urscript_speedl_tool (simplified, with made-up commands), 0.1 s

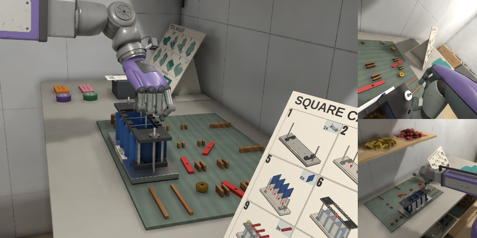R -43 276 817, 0 100 0, 67 0 -74, 17, tips 17 23 104, 17 73 105, 6 36 86, -9 32 79, -18 32 70. Base. Camera 1229, 1 32 95, 100 -4 0

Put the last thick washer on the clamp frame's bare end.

speedl(in_tool([-0.004, -0.002, -0.005, 0.00, 0.00, 0.00]), a=5)
rq_move(208)
set_thumb([0.000, 0.000, 0.000])
set_index([0.000, 0.000, 0.000])
set_middle([0.000, 0.000, 0.000])
set_ring([0.000, 0.000, 0.000])
set_little([0.000, 0.000, 0.000])
set_base([0.000, 0.000, 0.00])
